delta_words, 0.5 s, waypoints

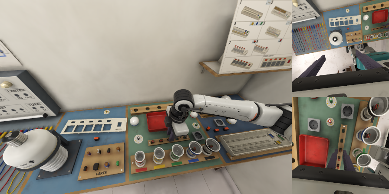R 126 497 237, 0 100 0, 14 0 -99, 22. L -368 100 79, 0 100 0, 99 0 10, 128. Base. Head -6 43. Camera 550, 0 68 73, 100 0 0

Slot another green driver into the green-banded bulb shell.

R left 1 down 15 close 22 L right 0 B500500500
